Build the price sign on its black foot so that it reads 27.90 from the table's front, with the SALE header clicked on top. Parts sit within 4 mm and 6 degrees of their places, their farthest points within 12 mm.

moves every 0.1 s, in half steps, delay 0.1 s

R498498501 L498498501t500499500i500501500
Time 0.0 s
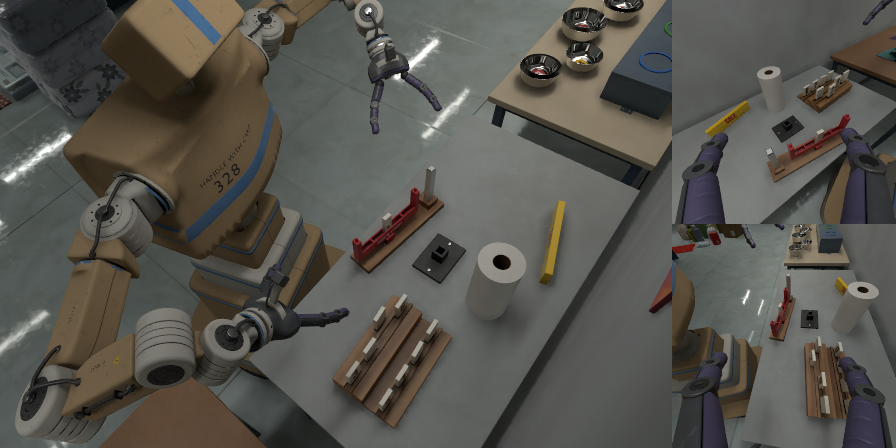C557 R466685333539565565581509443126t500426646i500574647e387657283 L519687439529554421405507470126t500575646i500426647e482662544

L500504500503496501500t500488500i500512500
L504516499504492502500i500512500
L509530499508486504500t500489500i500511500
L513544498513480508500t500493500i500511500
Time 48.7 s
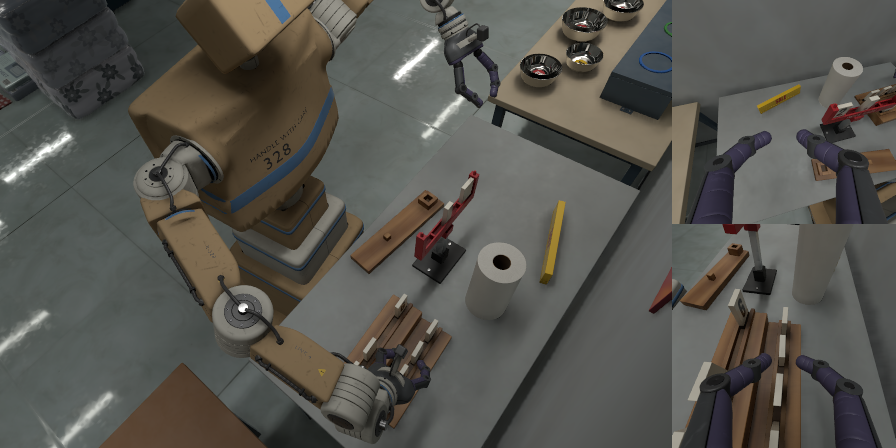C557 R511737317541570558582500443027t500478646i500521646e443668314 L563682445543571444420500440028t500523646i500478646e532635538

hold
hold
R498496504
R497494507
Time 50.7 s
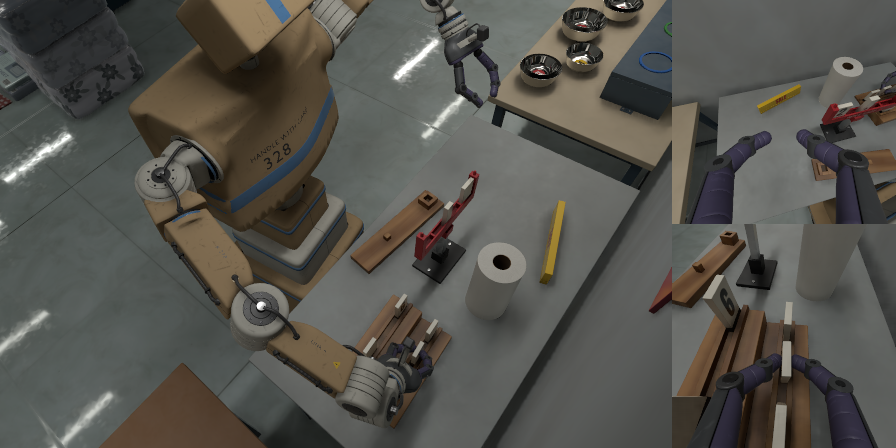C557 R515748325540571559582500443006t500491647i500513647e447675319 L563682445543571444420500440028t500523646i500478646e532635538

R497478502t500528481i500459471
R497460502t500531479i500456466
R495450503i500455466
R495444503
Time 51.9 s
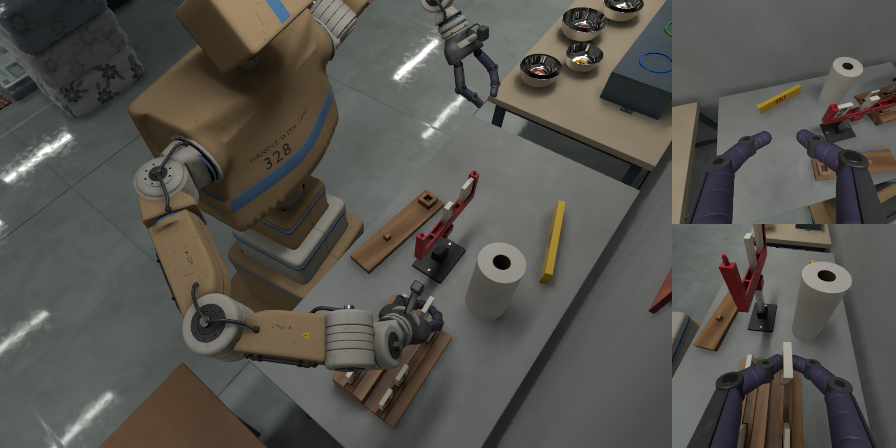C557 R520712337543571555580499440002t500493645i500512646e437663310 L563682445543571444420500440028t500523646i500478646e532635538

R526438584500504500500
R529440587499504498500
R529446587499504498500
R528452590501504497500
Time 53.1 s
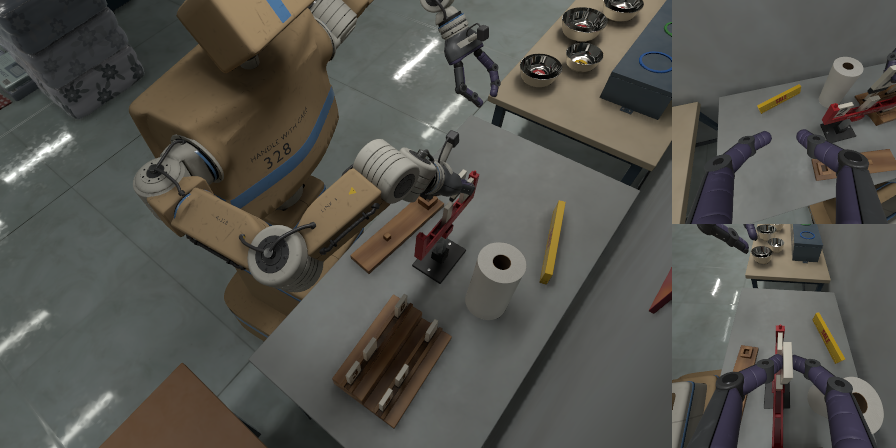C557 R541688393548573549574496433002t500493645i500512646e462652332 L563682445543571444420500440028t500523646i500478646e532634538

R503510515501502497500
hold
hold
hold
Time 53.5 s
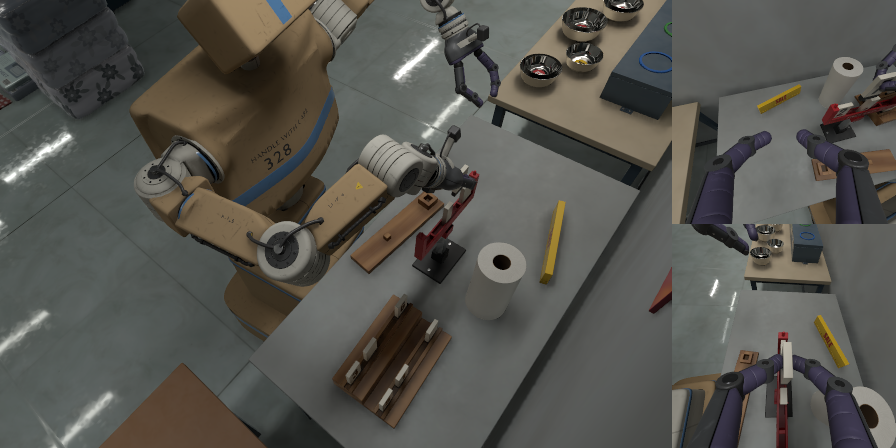C557 R542690396549572549573496432002t500493645i500512646e465654335 L563682445543571444420500440028t500523646i500478646e532635538

hold
hold
R496498498
R497498495
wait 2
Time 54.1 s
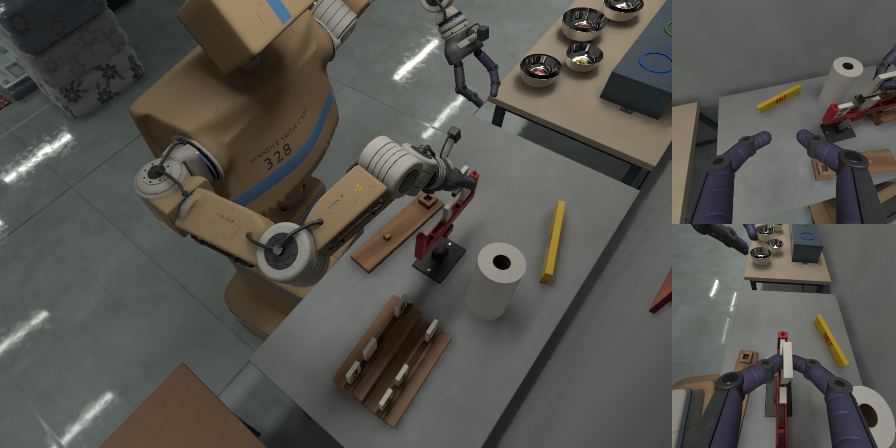C557 R542690396549572549573496432002t500493645i500512646e464654334 L563682445543571444420500440028t500523646i500478646e532635538

hold
R496516501
R496536501
R496548501
R496548501t500529481i500455465
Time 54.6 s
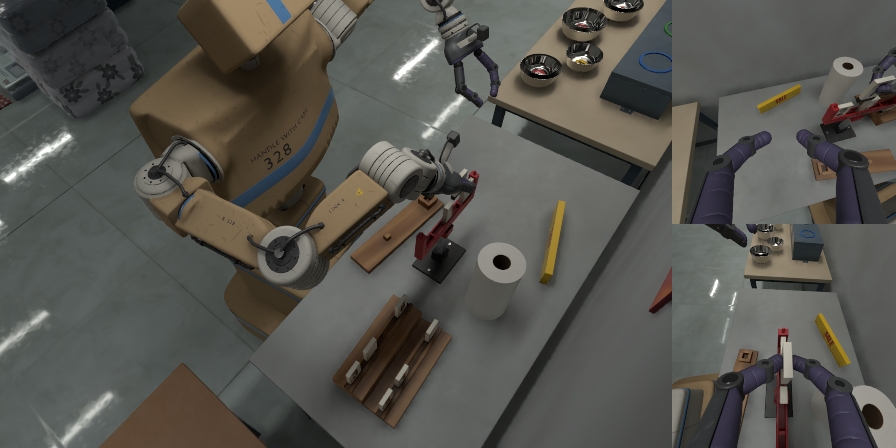C557 R542694396549572549573496432002t500493645i500512646e464657334 L563682445543571444420500440028t500523646i500478646e532635538

R496540498499500498500
R495530496
R493522497
R495518496
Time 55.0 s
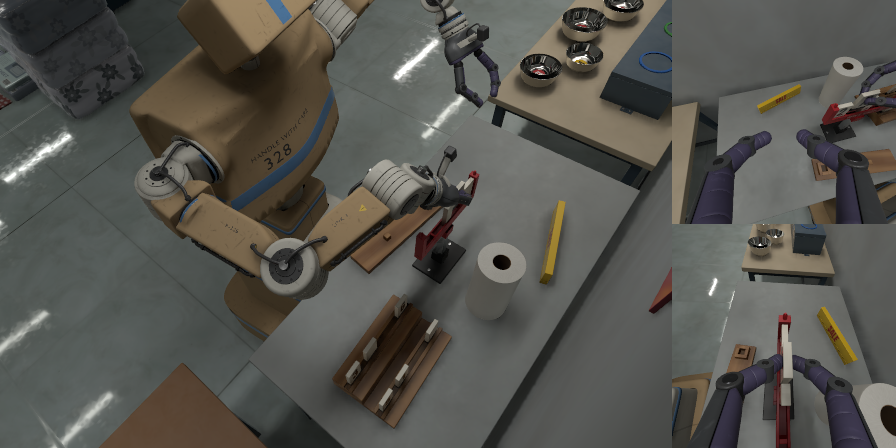C557 R542703396550572548573495432002t500493645i500512646e463663333 L563682445543571444420500440028t500523646i500478646e532635538

R496518498
R497518499
R497520499e499524506
R497518499e501526509
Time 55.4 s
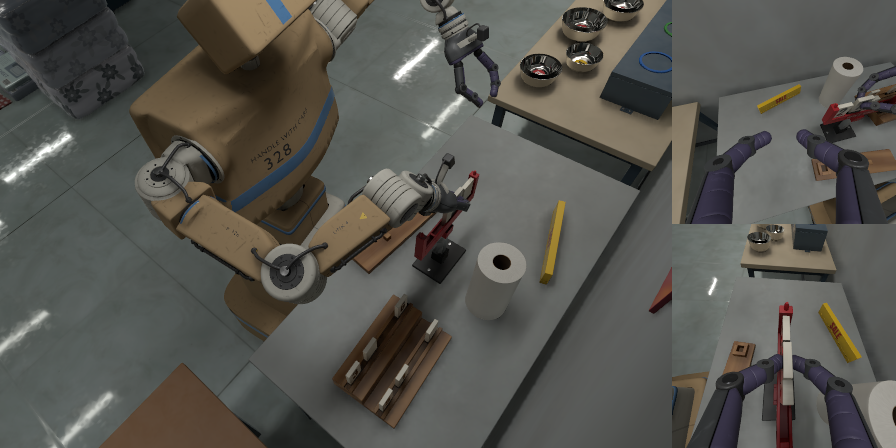C557 R542708395550572548573495432002t500493645i500512646e463667332 L563682445543571444420500440028t500523646i500478646e532635538

R496510501
R497502499
hold
hold
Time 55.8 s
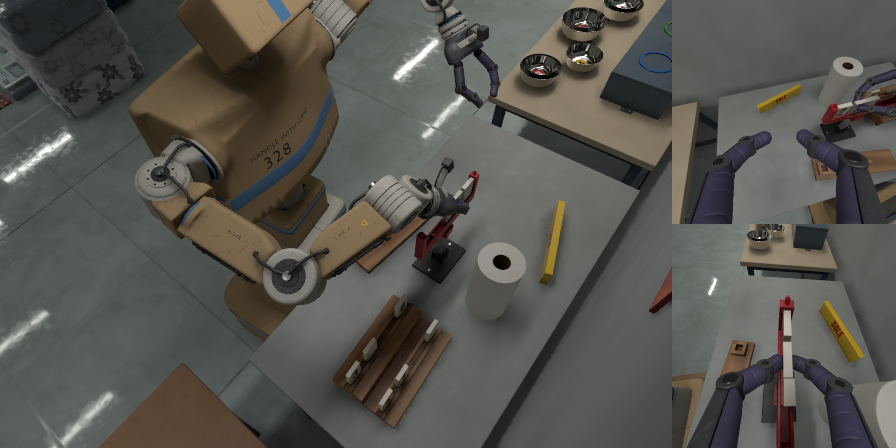C557 R542710396550572548573495432002t500493645i500512646e463670333 L563682445543571444420500440028t500523646i500478646e532634538

Rt500522487i500463476
R497498499t500508496i500486494
Rt500499500i500501500
R496496501t500497500i500503500
Rt500496500i500505500
R496492498t500487500i500510500
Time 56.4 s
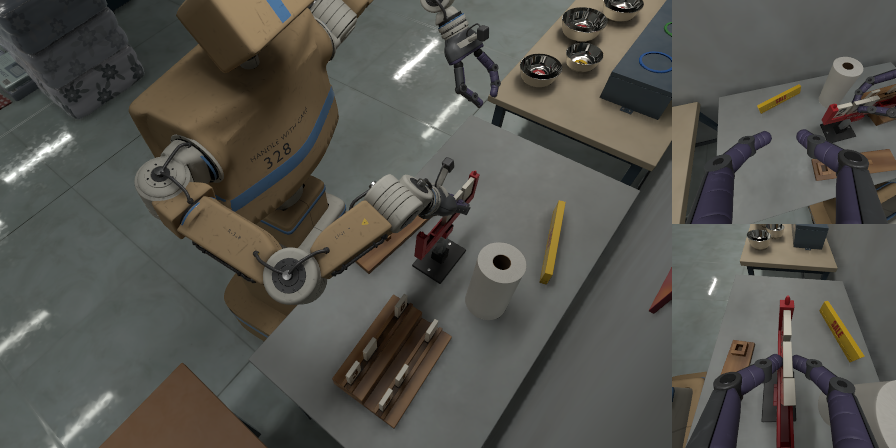C557 R542710396550572548573495432008t500490645i500515646e463670333 L563682445543571444420500440028t500523646i500478646e532634538

R494480495t500487500
R490468492t500491500i500504500
R484458487
R476456480t500500501
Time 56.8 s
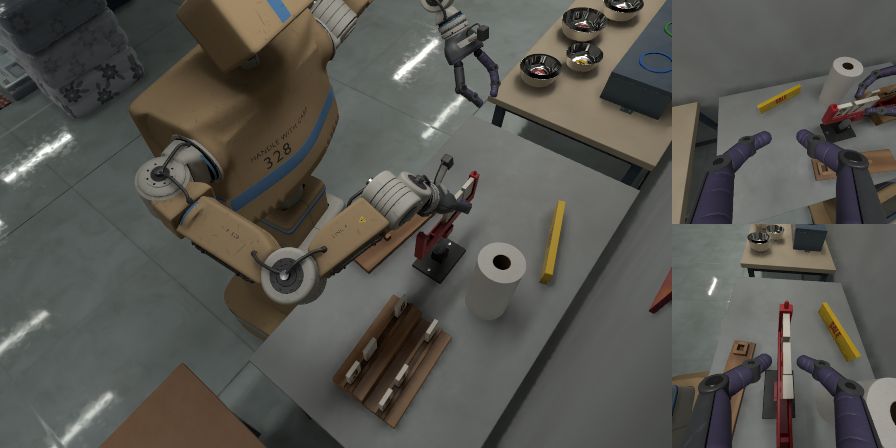C557 R540706394550572548573495432028t500477645i500522646e462668333 L563682445543571444420500440028t500523646i500478646e532634538

R475462478
R478470479
R485484489
hold
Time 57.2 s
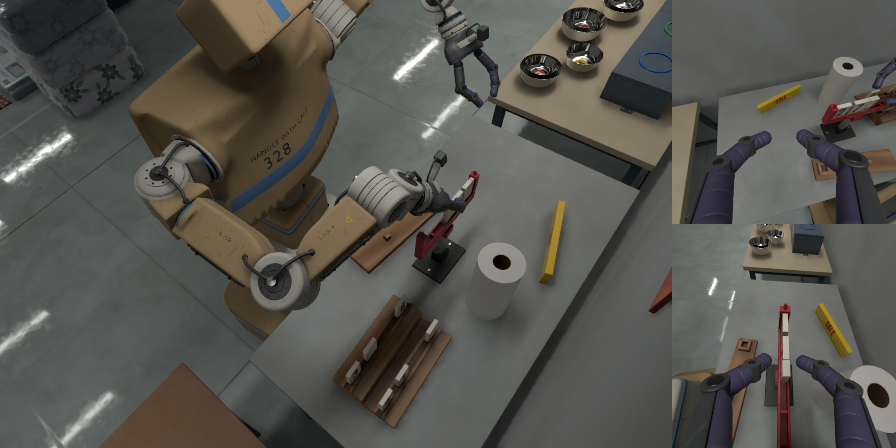C557 R536699390550572548573495432028t500478646i500522646e460665329 L563682445543571444420500440028t500523646i500478646e532634538

hold
hold
hold
hold
R505484487
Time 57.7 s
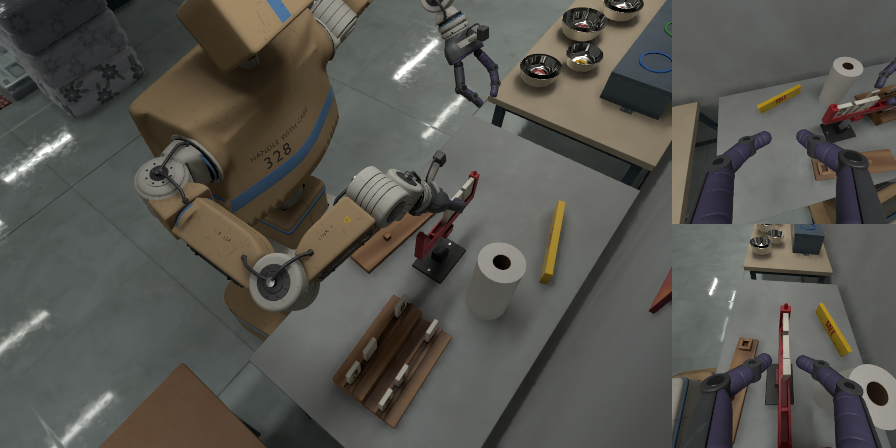C557 R536699390550572548573495432028t500478646i500522646e459664328 L563682445543571444420500440028t500523646i500478646e532634538

R514474471
R510472444501498502500
R501478421
R486490405502498499500e462480459
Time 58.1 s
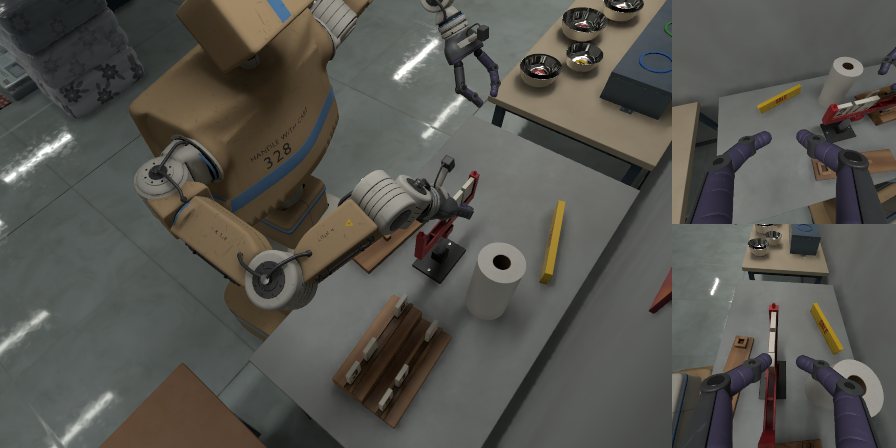C557 R538694382549572549574496433027t500478646i500522646e459661327 L563682445543571444420500440028t500523646i500478646e532634538

R470506401502498499500e447486449
R459516402500498500500
R452522407501498502500
R450528413501496502500
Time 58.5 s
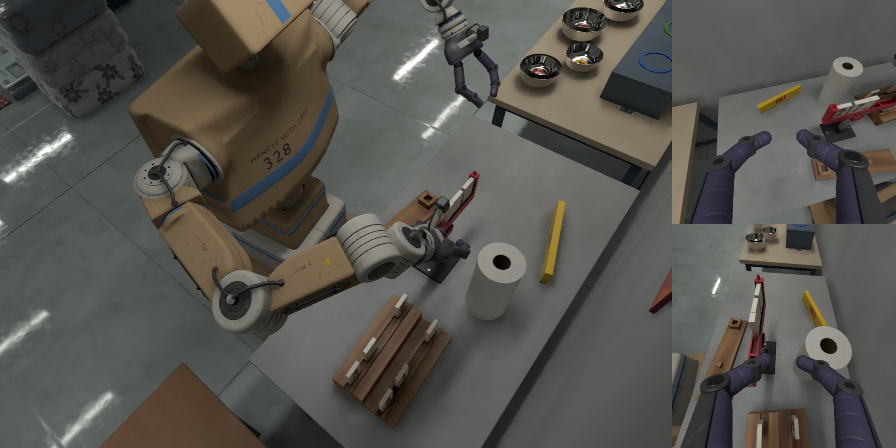C557 R532696361548572550575496434027t500478646i500522646e448658317 L563682445543571444420500440028t500523646i500478646e532635538

R447532413e443510467
R442536416501498502500e441504468
R440536420503498501500e443504471
R440536425501496502500
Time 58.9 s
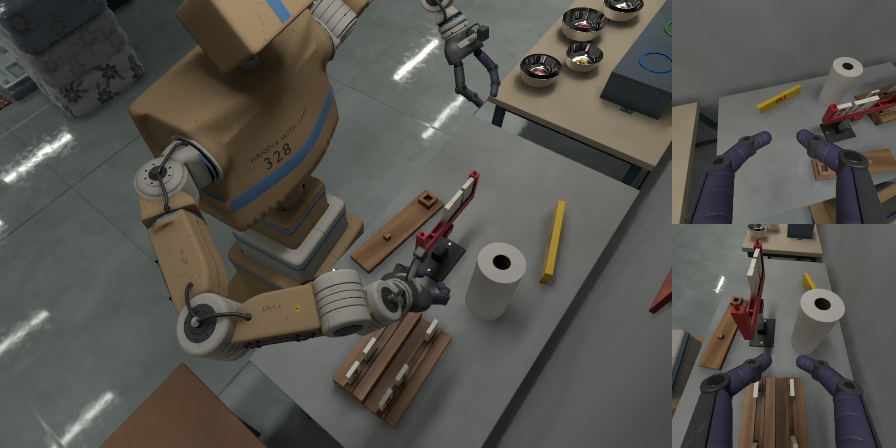C557 R520704342547571552576498435027t500478646i500522646e436661309 L563682445543571443420500440028t500523646i500478646e532635538

R439540426501496502500
R435544431
R433546435501498502500
R429548440501496502500
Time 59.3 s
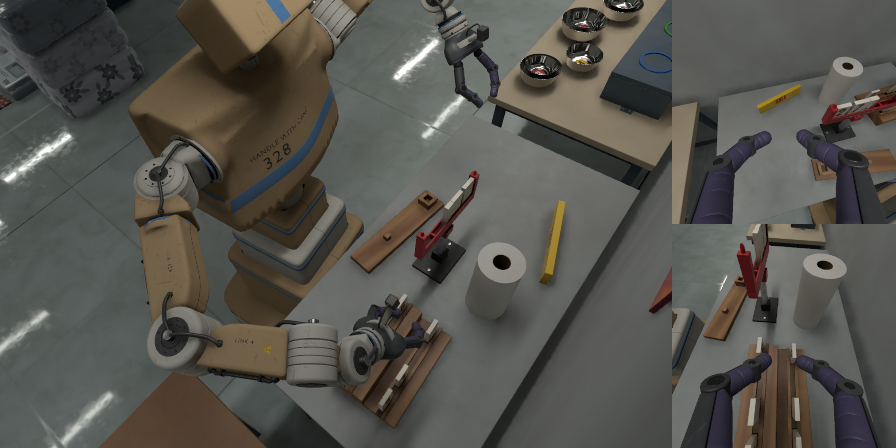C557 R507713327545571554577499437027t500478646i500522646e424663305 L563682445543571444420500440028t500523646i500478646e532635538

R429550450
R426550464500498500500
R430546483501498502500
R444534500
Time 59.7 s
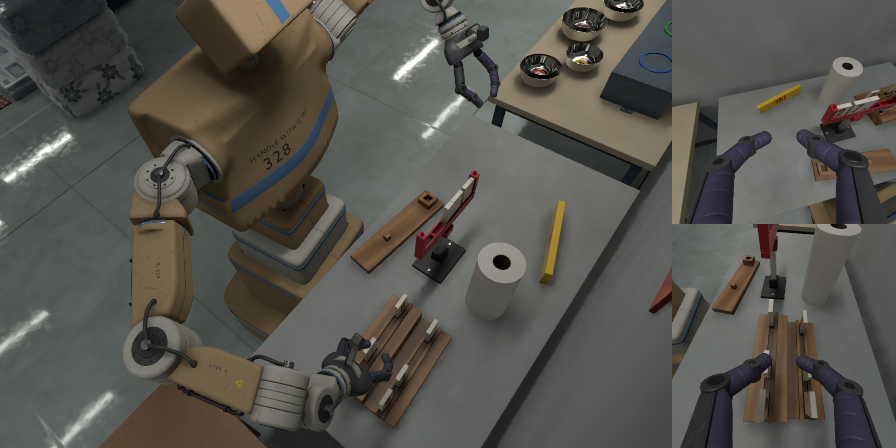C557 R492725317544571555579500438027t500478646i500522646e414666303 L563682445543571444420500440028t500523646i500478646e532635538

R464522511500498500500
R482510510
hold
R499496503
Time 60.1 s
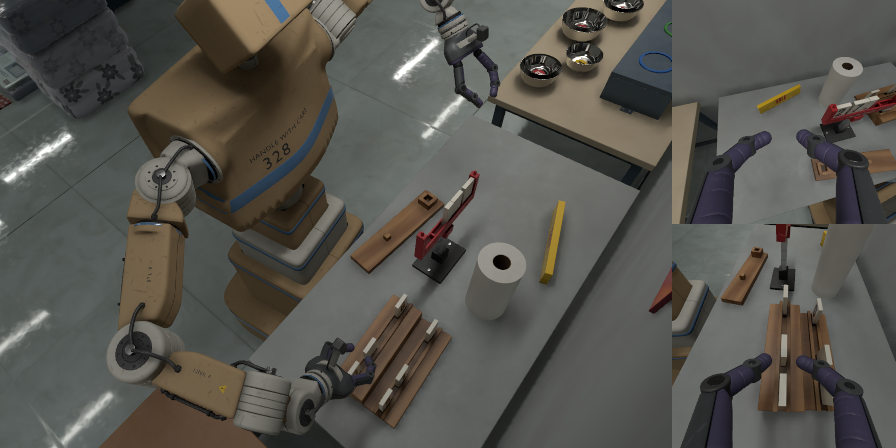C557 R485729318543571556579500439027t500478646i500522646e406669303 L563682445543571444420500440028t500523646i500478646e532635538

hold
R499498503
R504510509
R510522518
R513528523
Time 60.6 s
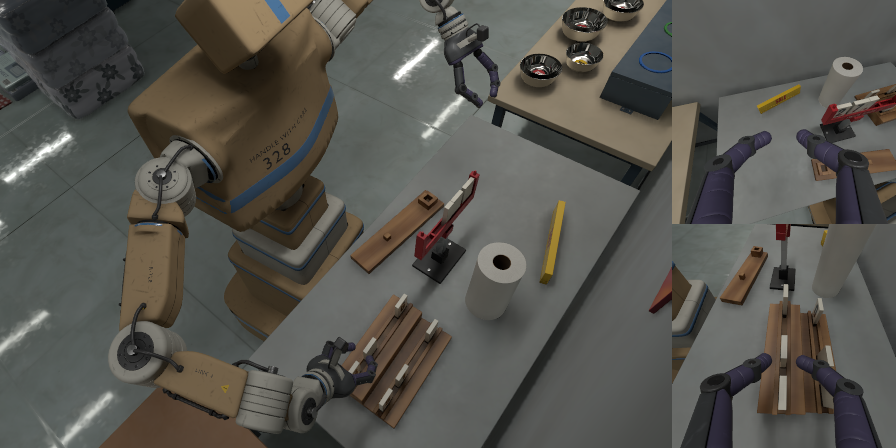C557 R486731319543571556579500439027t500478646i500522646e407670303 L563682445543571444420500440028t500523646i500478646e532634538

R513530523t500506500i500496500
R512528521
R510524518t500506500i500496501
R507518514t500506499i500496500
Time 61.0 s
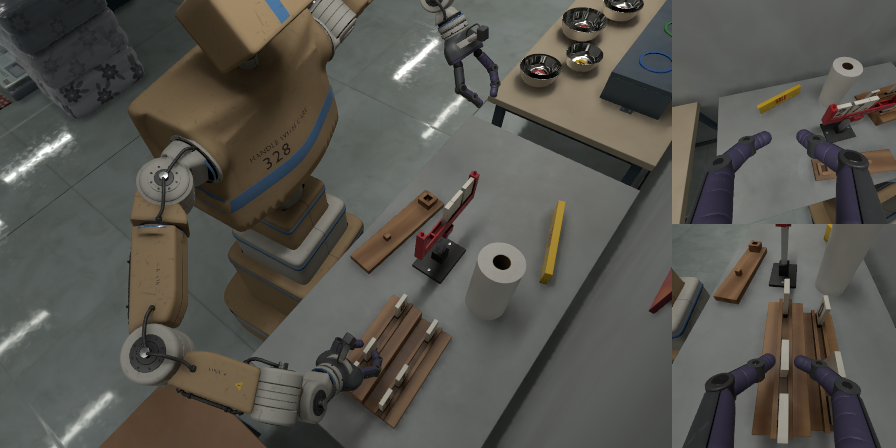C557 R489738323543571556579500439019t500483646i500519646e409674304 L563682445543571444420500440028t500523646i500478646e532635538

R504512509t500506500i500495500
Rt500505500i500494500
Rt500504500i500495500
Rt500505500i500495500
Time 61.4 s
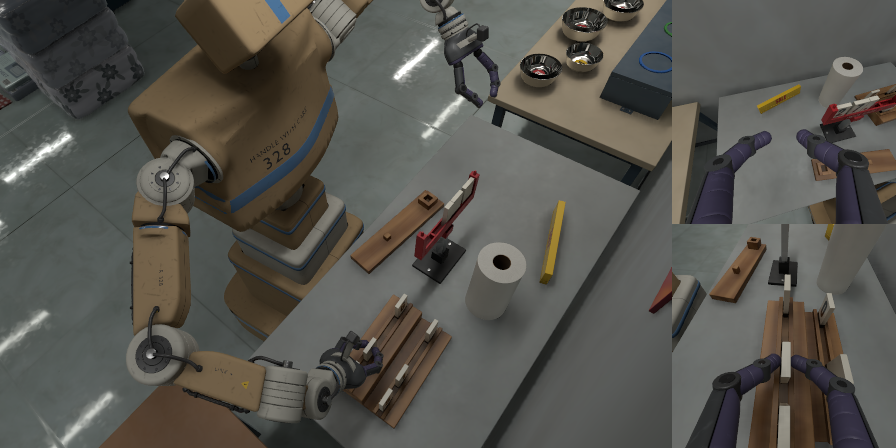C557 R490740325543571556579500439008t500489646i500514647e410676304 L563682445543571444420500440028t500523646i500478646e532635538

Rt500506497i500491496
Rt500518490i500473485
Rt500528481i500458470
R499498503t500531479i500456466
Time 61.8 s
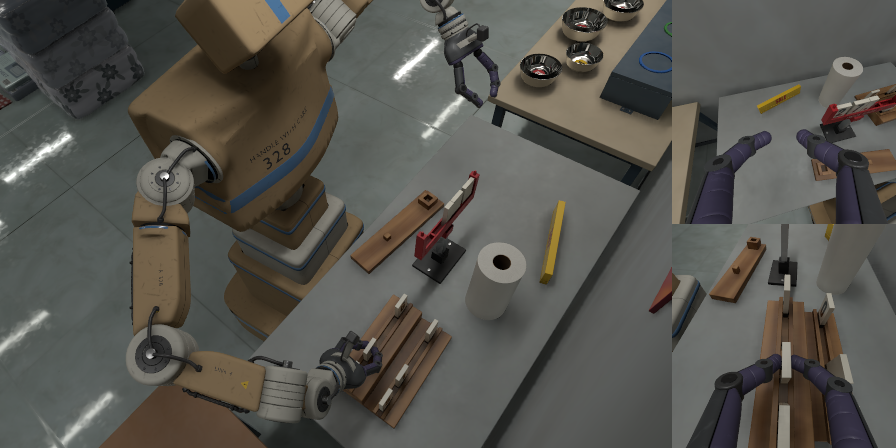C557 R490740325543571556579500439003t500492645i500512646e410676304 L563682445543571444420500440028t500523646i500478646e532635538

R501496504
Ri500456467
Rt500529481
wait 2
R498480501
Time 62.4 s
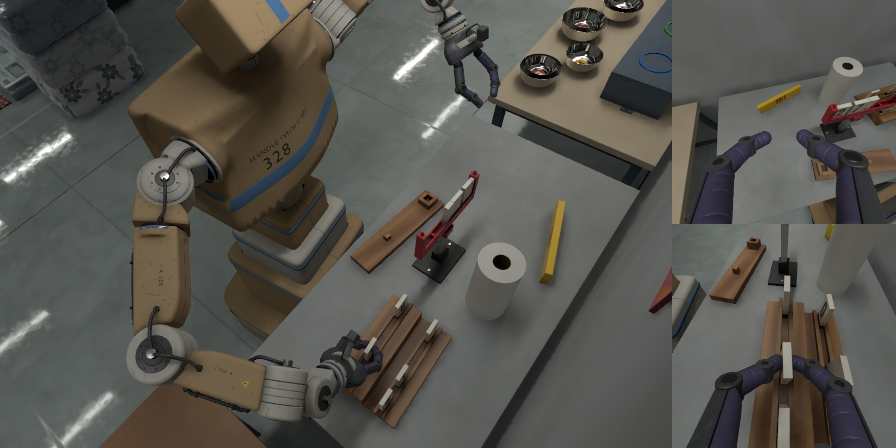C557 R490740325543571556579500439002t500493645i500512646e410676304 L563682445543571444420500440028t500523646i500478646e532635538

R498462501e503480493
R498452501e500472493
R500448500e501474494
R510450498e515478497
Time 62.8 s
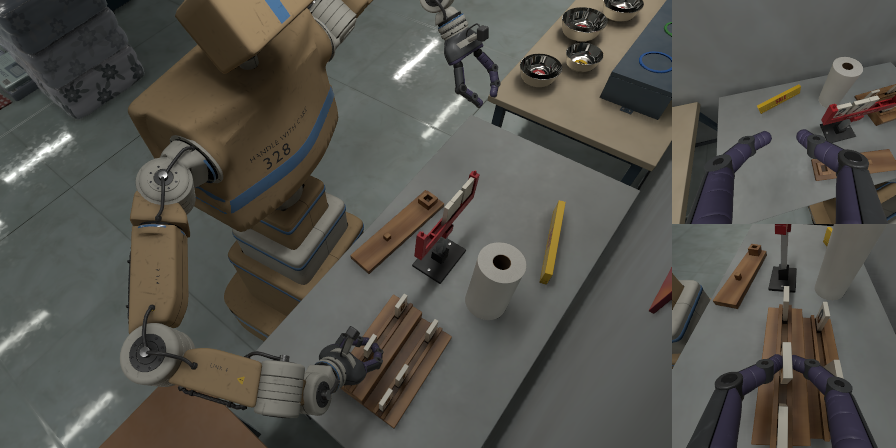C557 R491734325543571556579500439002t500493645i500512646e409672304 L563682445543571444420500440028t500523646i500478646e532635538

R527448496e536482499
R549444505498502501500e552480505
R565440516498504501500
R570438531
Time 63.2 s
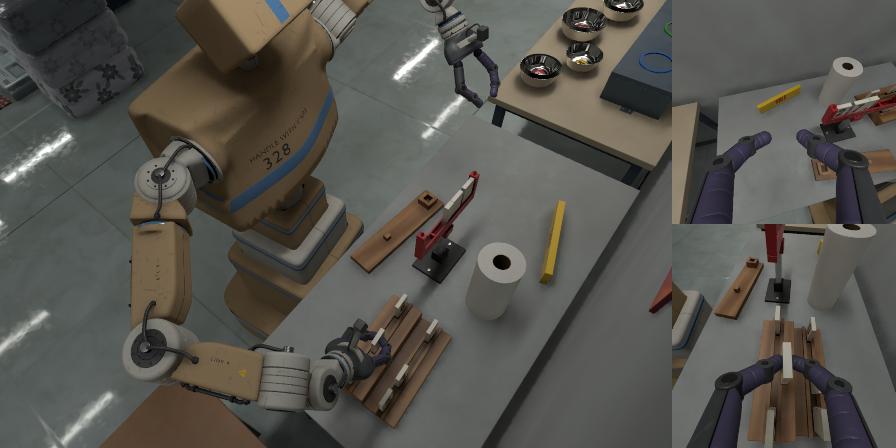C557 R497723325543571556579500439002t500493645i500512646e414668303 L563682445543571444420500440028t500523646i500478646e532634538

R570438544499502498500
R564442553497504499500
R561442560497504499500
R557444565
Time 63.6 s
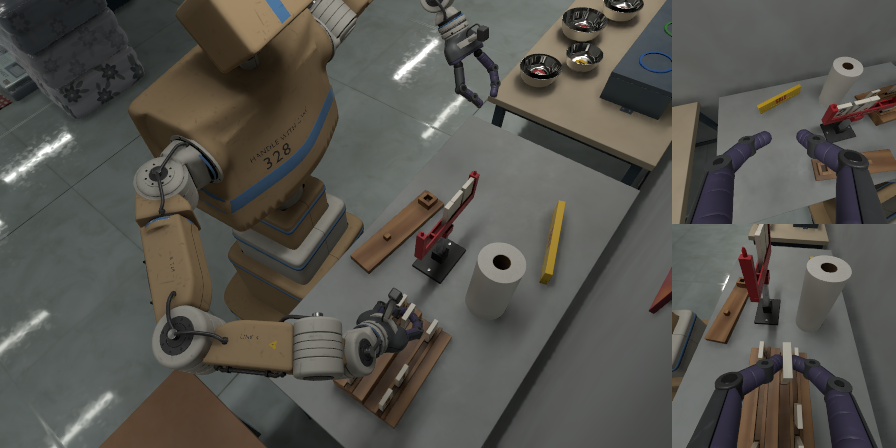C557 R512711333544572554578500437002t500493645i500511646e428663306 L563682445543571444420500440028t500523646i500478646e532634538

R553448570499504498500
R548450573498504497500
R546450577
R544452581499502498500e553470534
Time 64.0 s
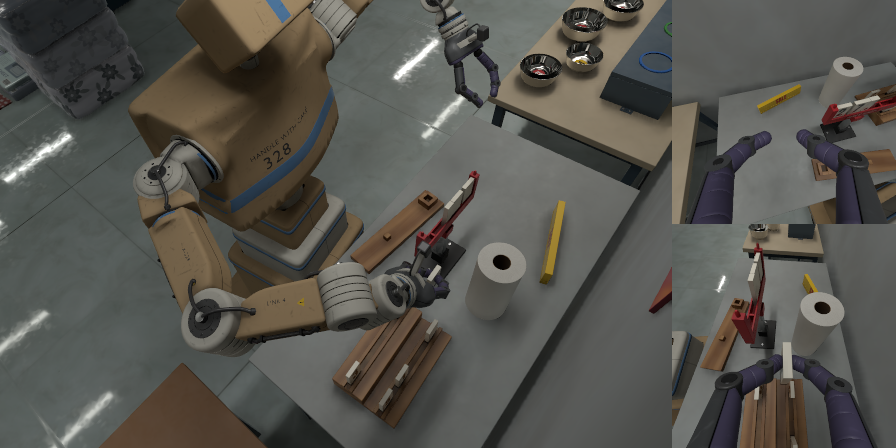C557 R524700348546572552576498435002t500493645i500511646e439659311 L563682445543571444420500440028t500523646i500478646e532634538

R538458583497504499500
R531460590
R522464592499504498500
R506476586
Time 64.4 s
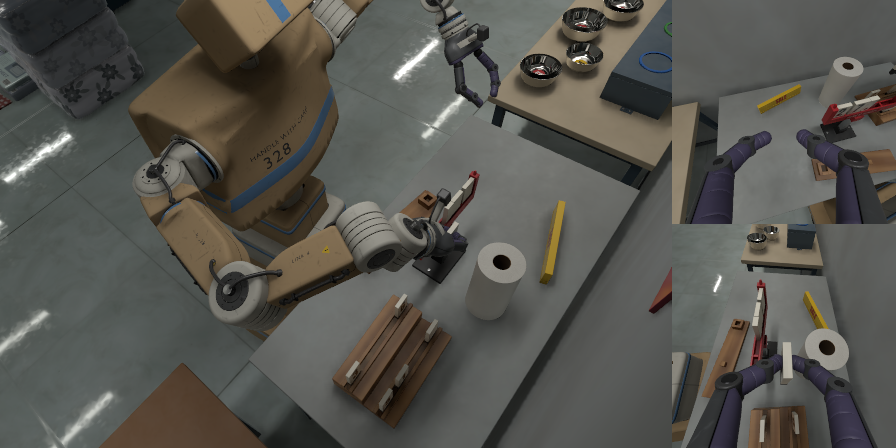C557 R533691366547573550575497434002t500493645i500511646e450653319 L563682445543571444420500440028t500523646i500478646e532634538

R490488577499502498500
R479500558e516524516
R476506536e517544515
R483506514e512538511
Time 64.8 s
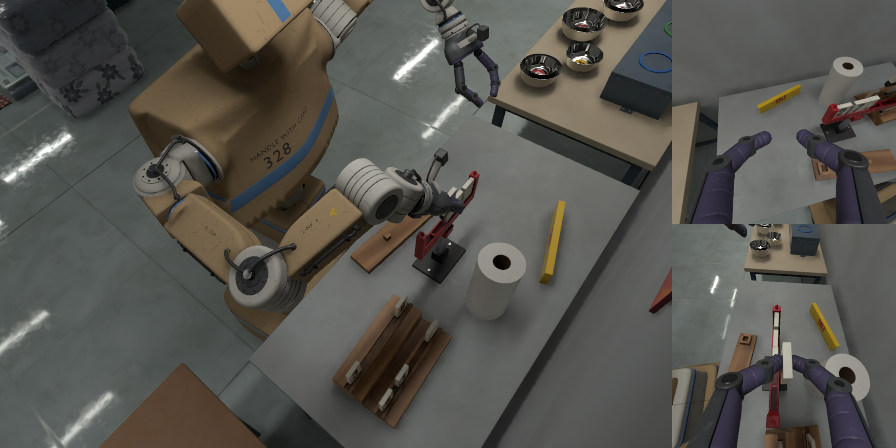C557 R533688382548573548574496432002t500493645i500511646e456654324 L563682445543571444420500440028t500523646i500478646e532634538

Re507518507
R496496498500500500500
hold
R497498499
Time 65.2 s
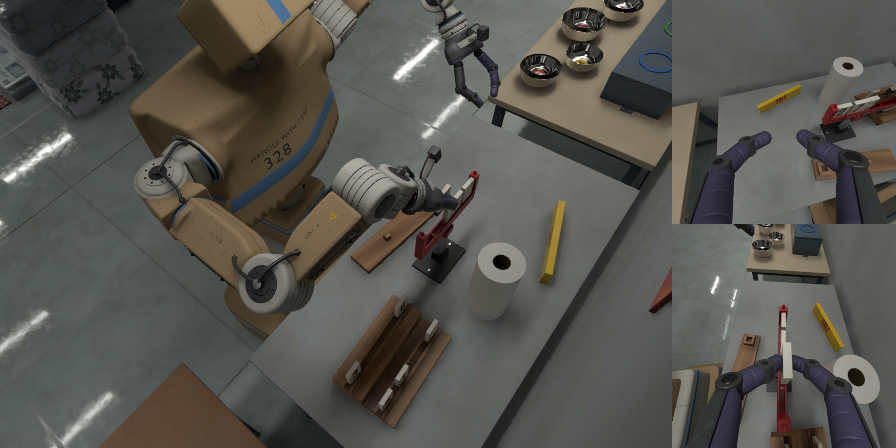C557 R532689384548573548574496432002t500493645i500511646e457659325 L563682445543571444420500440028t500523646i500478646e532635538

Ri500456466
R496508498
R495524496500502500500e493514493
R497540495e488520489
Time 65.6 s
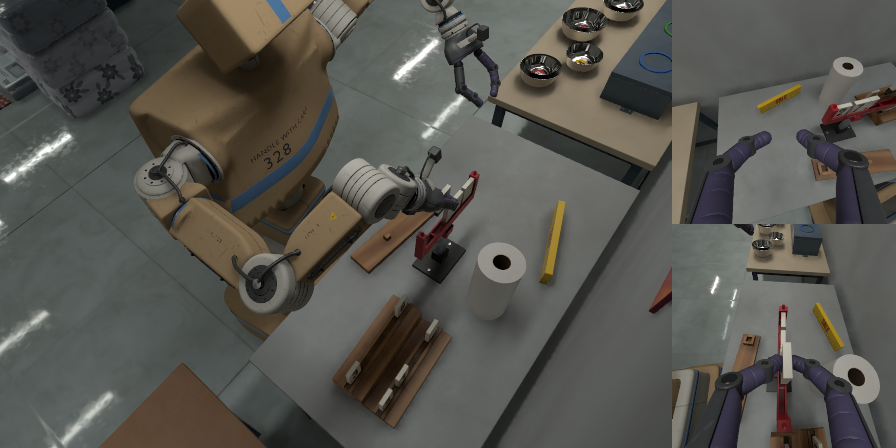C557 R532690384548573548574496432002t500493645i500511646e457660325 L563682445543571444420500440028t500523646i500478646e532635538

R495548496
R497546499499500498500
R499538503
R499528503
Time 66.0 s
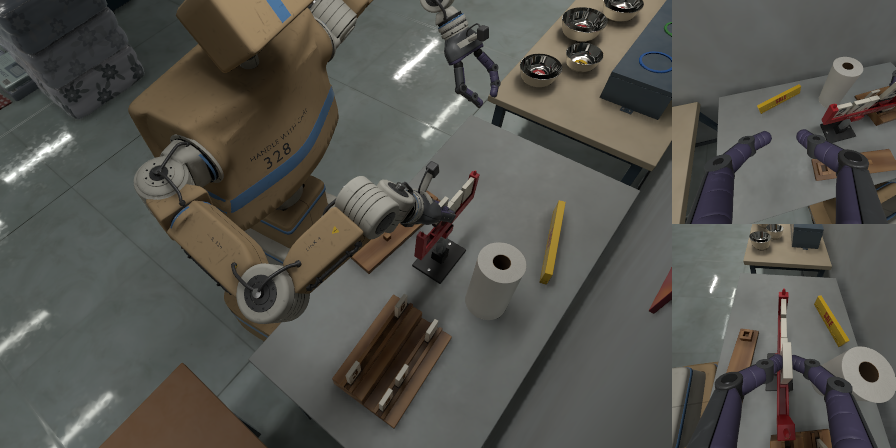C557 R531700383549573547573495432002t500493645i500511646e455665324 L563682445543571444420500440028t500523646i500478646e532634538

R498520501
R497518499
R497518499
R496518501
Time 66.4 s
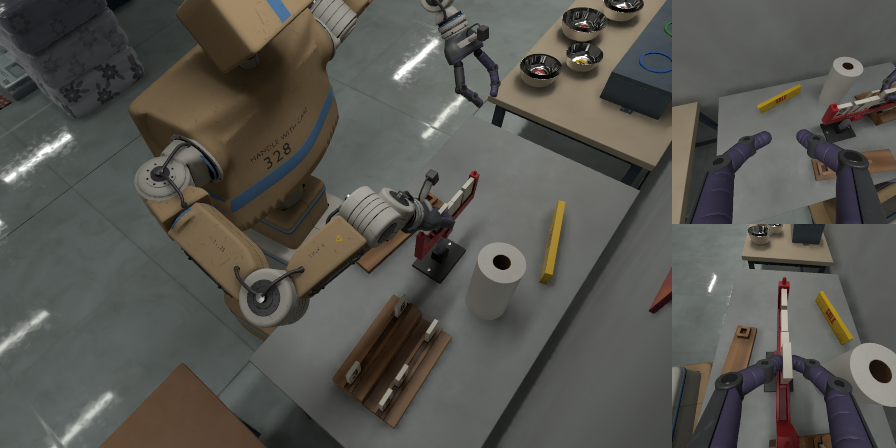C557 R532706384549573547573495432002t500493645i500511646e455669324 L563682445543571444420500440028t500523646i500478646e532634538

R497520499
R497516499
hold
R496502501
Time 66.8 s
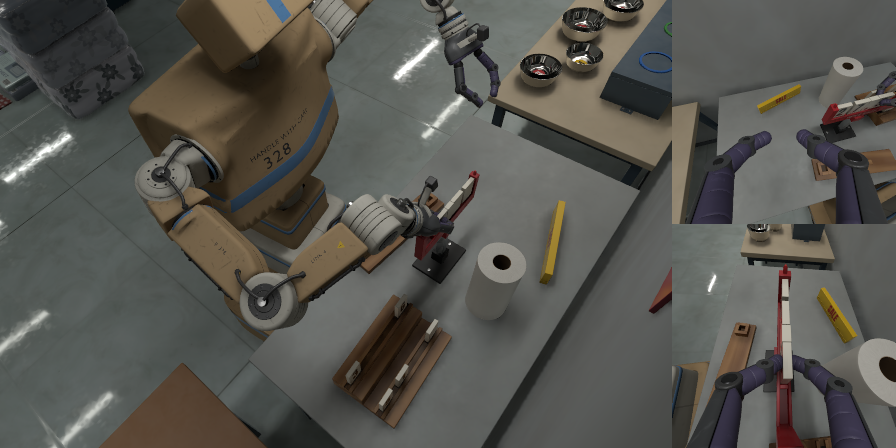C557 R532710384549573547573495432002t500493645i500511646e454672324 L563682445543571444420500440028t500523646i500478646e532634538

hold
hold
R498500501t500526484i500458470
R498498501t500512494i500479490
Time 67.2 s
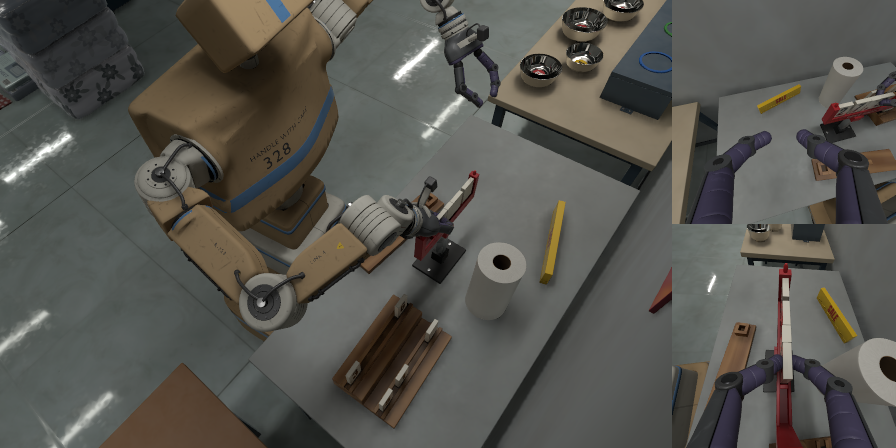C557 R532710384549573547573495432002t500493645i500511646e454672324 L563682445543571444420500440028t500523646i500478646e532634538

Rt500499500i500500501
R497496499t500498500i500502500
Rt500496500i500504500
R496492501t500489500i500510499
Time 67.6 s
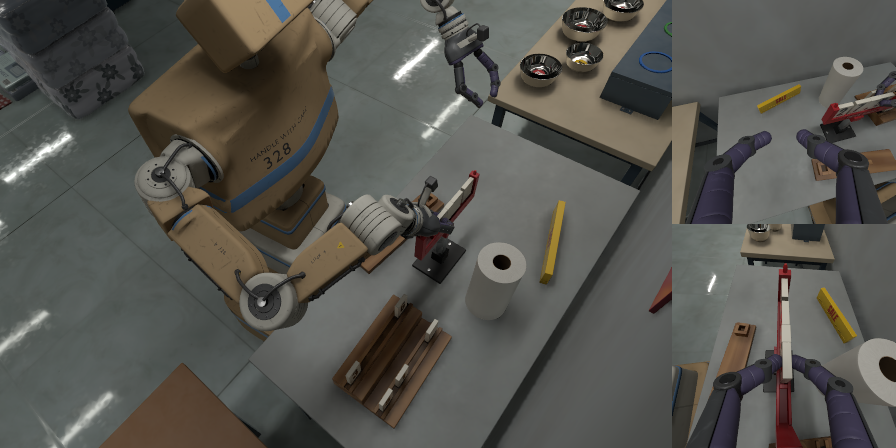C557 R532710384549573547573495432006t500490645i500513647e454672324 L563682445543571444420500440028t500523646i500478646e532634538

R493480497t500486501i500511500
R491468494t500491501i500506500
R484460487
R476456480
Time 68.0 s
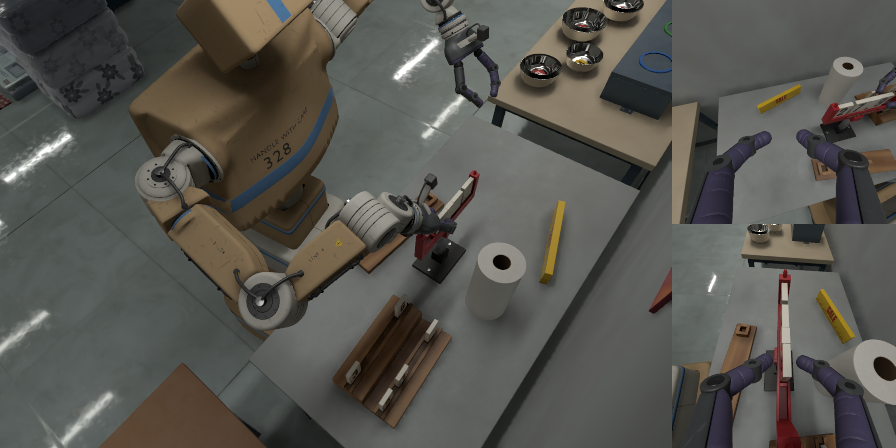C557 R531706383549573547573495432028t500478646i500523646e454670323 L563682445543571444420500440028t500523646i500478646e532634538

R474462477
R479472480e482476481
R486484487e489480488
R492492496e494492495
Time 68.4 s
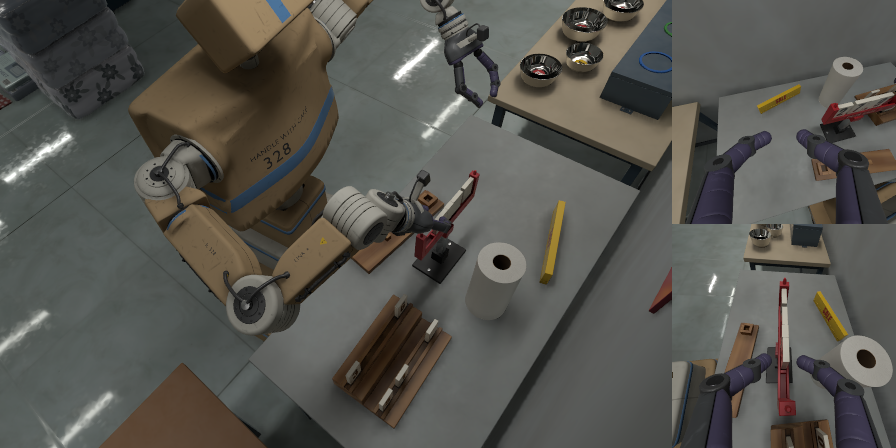C557 R527699379549573547573495432028t500478646i500522646e451665319 L563682445543571444420500440028t500523646i500478646e532635538

hold
hold
hold
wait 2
R495482493502500499500
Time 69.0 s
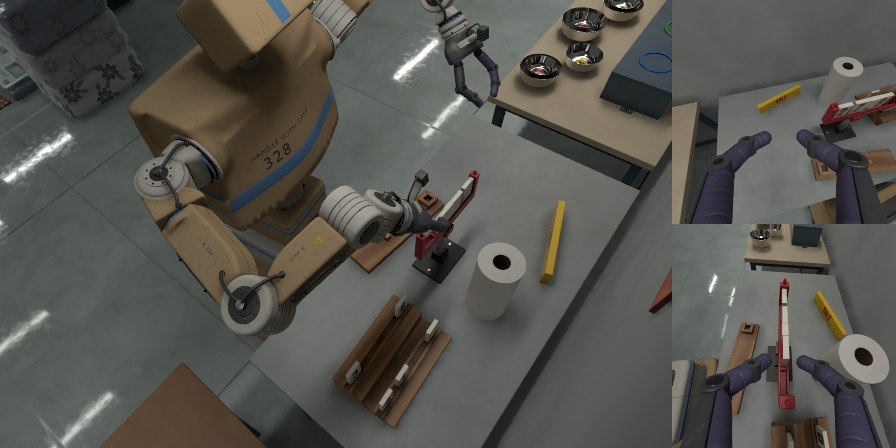C557 R526698379549573547573495432028t500478646i500522646e450664319 L563682445543571444420500440028t500523646i500478646e532635538

R492466481502498499500
R485468454503498501500e472472478
R479482427504498499500e453476464
R476500412506496498500
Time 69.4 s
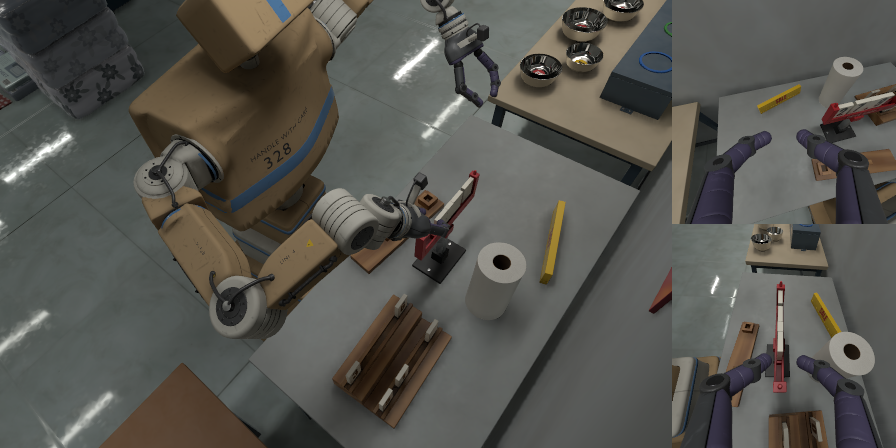C557 R524693372549572549573496432028t500478646i500522646e447660316 L563682445543571443420500440028t500523646i500478646e532635538

R474520406
R475534408503496498500
R477542414505496497500
R480550414506496498500
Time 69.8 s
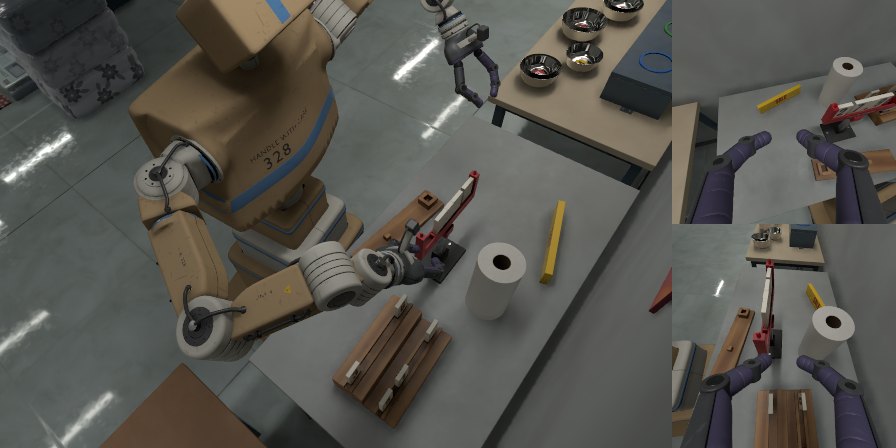C557 R519699352549570553575497434028t500478646i500522646e435662309 L563682445543571444420500440028t500523646i500478646e532635538

R480556419504496499500
R484566424503496501500
R489570435502496499500
R496578445503498498500
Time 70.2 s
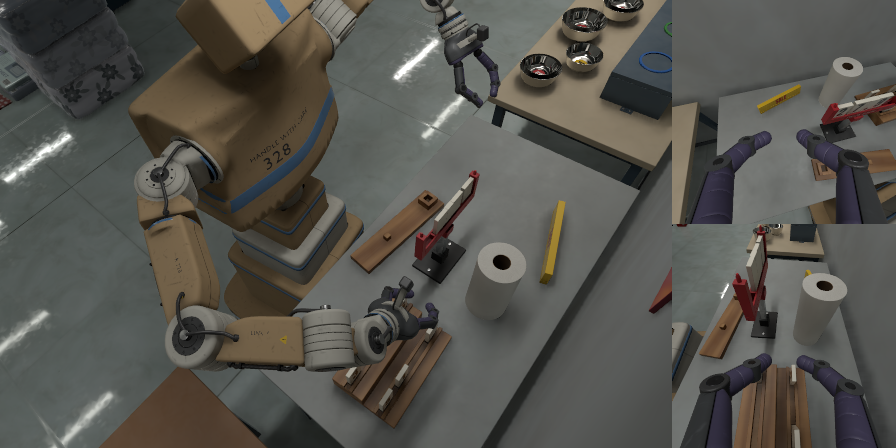C557 R516712335547567557577499437028t500478646i500522646e430666307 L563682445543571444420500440028t500523646i500478646e532635538

R502584457503498498500
R510584479502496499500
R515576497502498499500
R514558510502500499500
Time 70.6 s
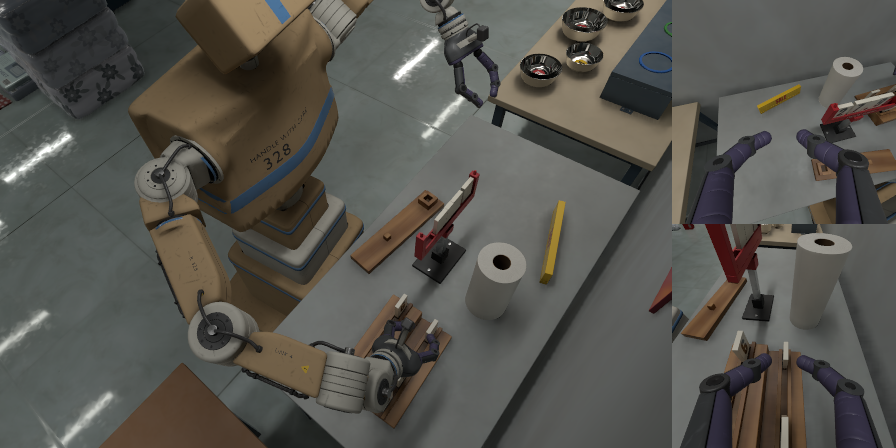C557 R517730328546565560579500439028t500478646i500522646e435671310 L563682445543571444420500440028t500523646i500478646e532635538

R509536513
R504516509500500500500
hold
hold
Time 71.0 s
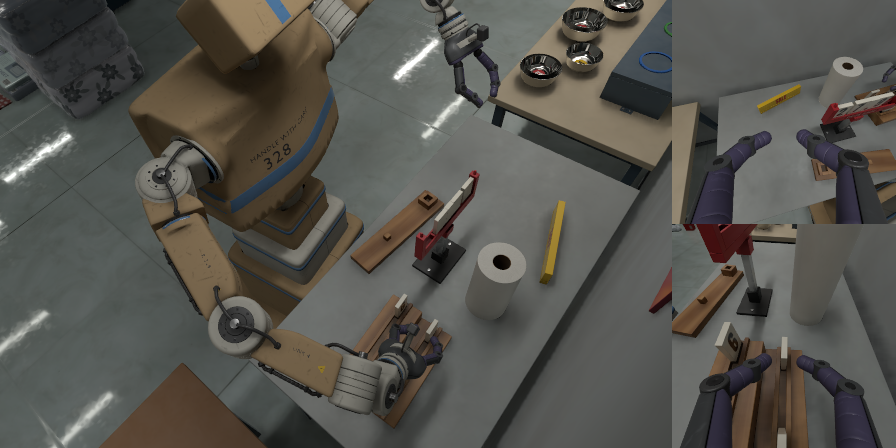C557 R519737330546564561579501439028t500478646i500522646e441675314 L563682445543571444420500440028t500523646i500478646e532635538

hold
R504510509
R510522518500498500500
R513528523
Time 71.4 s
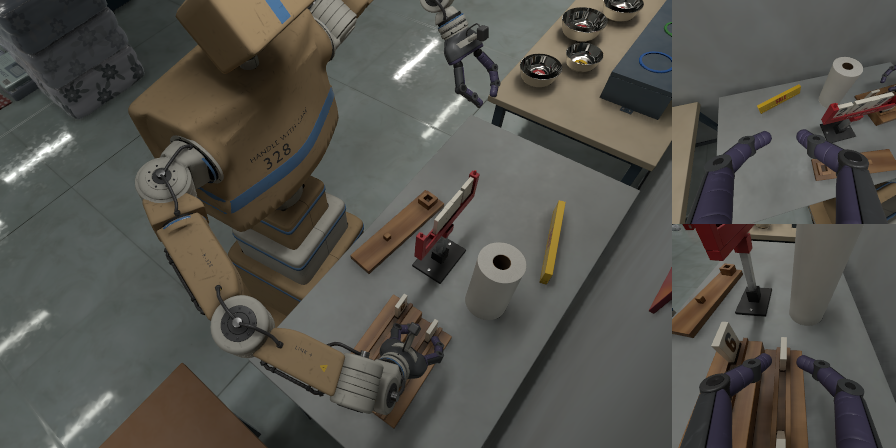C557 R520739331546564561579501439028t500478646i500522646e441675315 L563682445543571444420500440028t500523646i500478646e532635538

R513530523t500505500i500496500
R509528520
R508526519t500505500
R506518515t500505500i500496500
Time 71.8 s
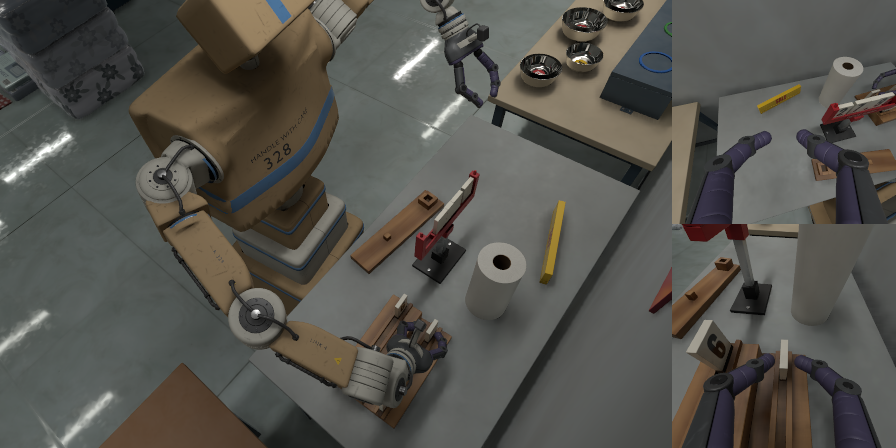C557 R523746335546564562580501440021t500482646i500519646e446678319 L563682445543571444420500440028t500523646i500478646e532635538

R502510510t500505500i500496500
R500504507t500505500i500496500
Rt500505500i500496500
Rt500505500i500496500
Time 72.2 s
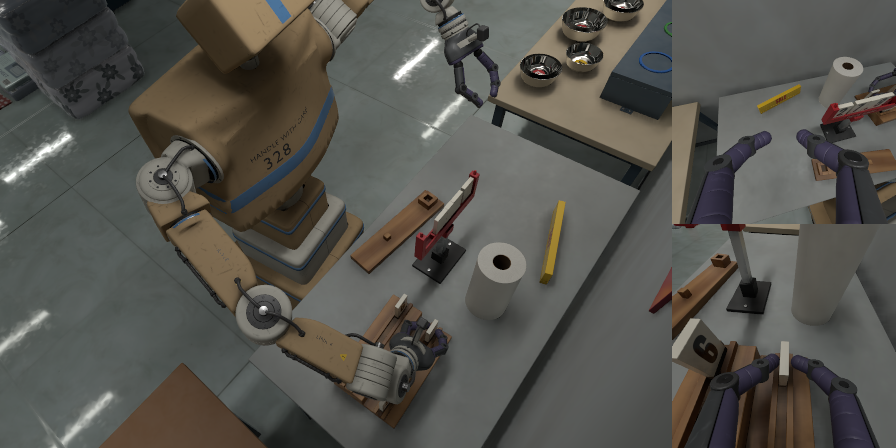C557 R525749337546564562580501440011t500488646i500515646e448680321 L563682445543571444420500440028t500523646i500478646e532635538

R496496501t500505500i500496500
Rt500501500i500499500
Rt500512493i500481491
R496496501t500524485i500465478
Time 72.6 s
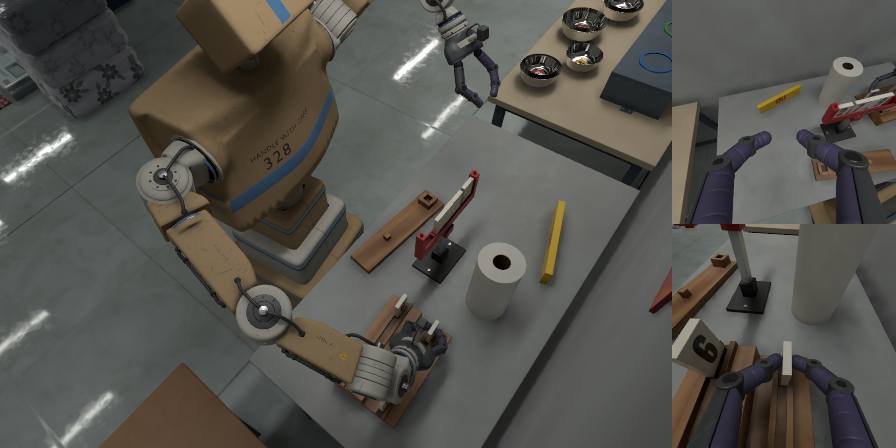C557 R525748336546564561580501440007t500491647i500514647e448680321 L563682445543571444420500440028t500523646i500478646e532635538

R494496502t500531479i500456467
Rt500529480
Rt500529480
hold
